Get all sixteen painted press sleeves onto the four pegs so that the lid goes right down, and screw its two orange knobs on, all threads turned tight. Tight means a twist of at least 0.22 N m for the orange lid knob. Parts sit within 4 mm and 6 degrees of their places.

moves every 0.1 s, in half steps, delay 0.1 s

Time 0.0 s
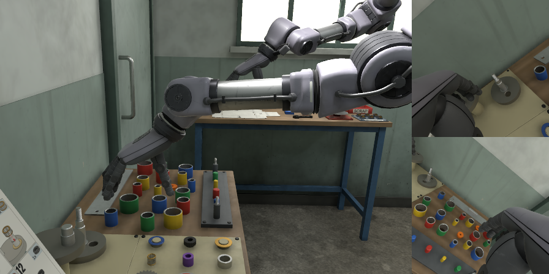C516 R532550515500600500400500501096t515488623i526605624m505606625r484606622l460602603e634487541 L469581414500600500600500499096t515512623i526395624m505394625r484394622l460398603e566516377

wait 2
Rr501490501l500498501
Rr504458494l505476507
Rr505437467l511447495
Rr503450447l512440467
Rr501479458l507463454
Rr500497480l501491466
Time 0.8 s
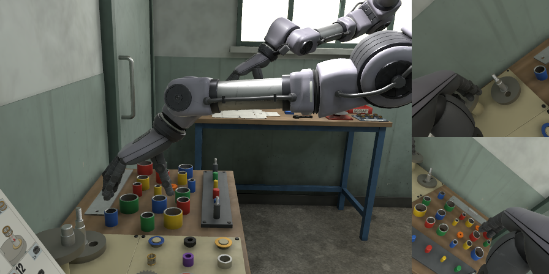C516 R532550515500600500400500501096t515488623i526605624m505606625r489540580l473539586e634487541 L469581414500600500600500499096t515512623i526395624m505394625r484394622l460398603e566516377

Rr500499493l499502485
Rr500500495l500501494
L500498493500498500500
L500496483500496500500
L501492464500490500500
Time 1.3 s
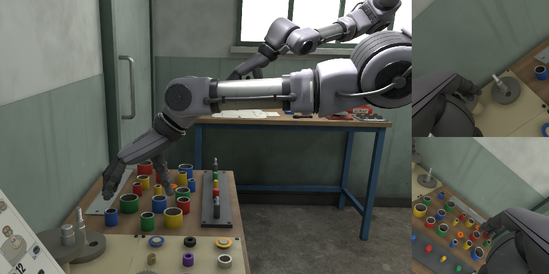C516 R532550515500600500400500501096t515488623i526605624m505606625r489540566l473538560e634487541 L469581412500600500600500500096t515512623i526395624m505394625r484394622l460398603e567517377

L499484443500486500500
L498472427500482500500
L494458415500478500500
L493444419500476500500
L492430428498474499500
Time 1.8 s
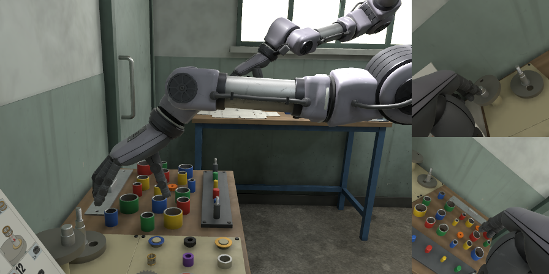C516 R532550515500600500400500501096t515488623i526605624m505606625r489540566l473538560e634487541 L468573395500600500599500516096t515512623i526395624m505394625r484394622l460398603e571522370

L490420444498474499500
L488410455500472500500
L487402464500472500500
L485400470498476499500
L485398472498478499500
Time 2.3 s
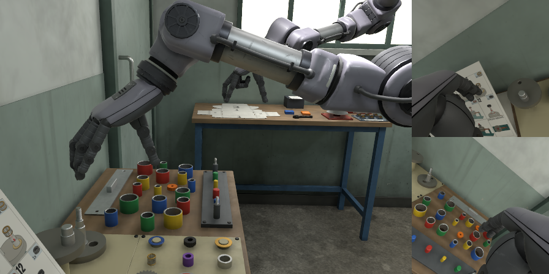C516 R532550515500600500400500501096t515488623i526605624m505606625r489540566l473538560e634487541 L466550381499600501592500540096t515512623i526395624m505394625r484394622l460398603e565518368

L486396471498478499500
L488396469498478499500
L485398470500478500500
L485398470500478500500
L486402471498478499500
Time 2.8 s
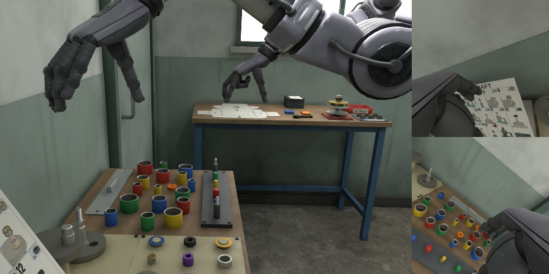C516 R532550515500600500400500501096t515488623i526605624m505606625r489540566l473538560e634487541 L462522373499600500581500558096t515512623i526395624m505394625r484394622l460398603e554508367

L488400472498478499500
L488406472500480500500
L490418476500482500500
L492430480498484499500
L493450485498488499500
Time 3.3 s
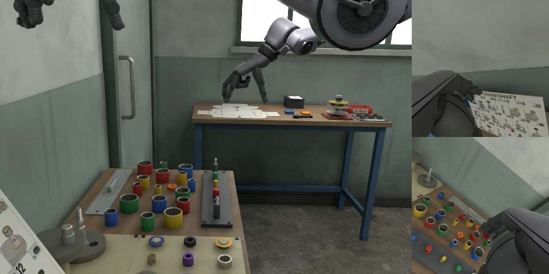C516 R532550515500600500400500501096t515488623i526605624m505606625r489540566l473538560e634487541 L459497366500600500569500572096t515512623i526395624m505394625r484394622l460398603e543493365

L494468491500494500500
L498484496500498500500
hold
L500500500
hold
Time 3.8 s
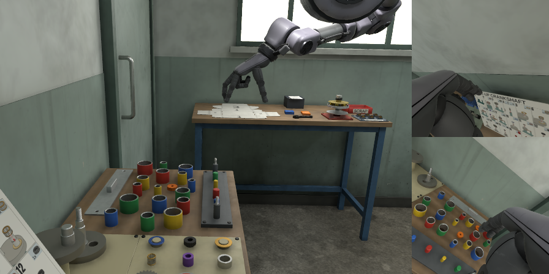C516 R532550515500600500400500501096t515488623i526605624m505606625r489540566l473538560e634487541 L458491364500600500566500575096t515512623i526395624m505394625r484394622l460398603e541489364

hold
B501498504
B503491515
B506482530
B510474545
B513468557
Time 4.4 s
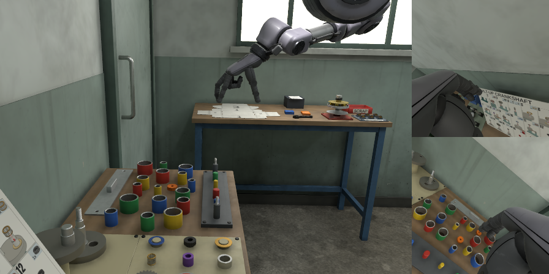C516 R522550513500600500400500493096t515488623i526605624m505606625r489540566l473538560e620487547 L460491357500600500559500580096t515512623i526395624m505394625r484394622l460398603e542489364

B516462566
B517460569
B517459571
B517460570
B515464564
